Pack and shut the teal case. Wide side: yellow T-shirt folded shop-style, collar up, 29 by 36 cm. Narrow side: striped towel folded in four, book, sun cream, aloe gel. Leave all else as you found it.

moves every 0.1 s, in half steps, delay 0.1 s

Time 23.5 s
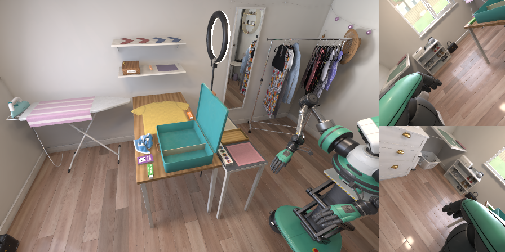C535 R660730450493600495419491441096t515488623i521606624m504606625r487607622l472604602e720644534 L673716358479598500598521502096t515512623i521394624m504394625r487393622l472396602e774671304

B539509501
B537509501
B535508501
B532507501
B529507501
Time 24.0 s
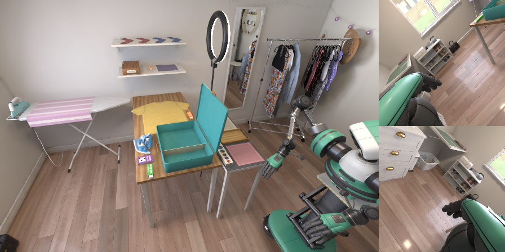C535 R641730439493600495420491441096t515488623i521606624m504606625r487607622l472604602e701644524 L655716347479598500598521503096t515512623i521394624m504394625r487393622l472396602e756671294

B526506501
B523505500
B519504500
B515504500
B512503501
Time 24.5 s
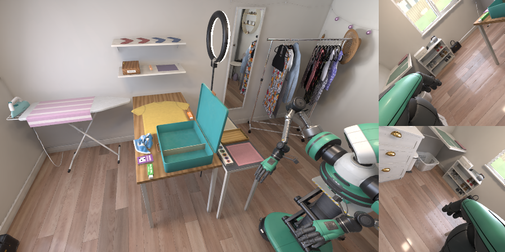C535 R630730433493600495420492441096t515488623i521606624m504606625r487607622l472604602e689644517 L643716341480598500598520503096t515512623i521394624m504394625r487393622l472396602e744671287

B508502500
hold
B501500500
B502500500
B503500500
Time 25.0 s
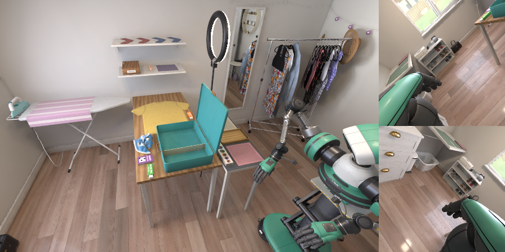C535 R627730432493600495420491441096t515488623i521606624m504606625r487607622l472604602e685644515 L641716339479598500598521503096t515512623i521394624m504394625r487393622l472396602e741671285

B505501500
B507501500
B508501499
B509501499
B510501499
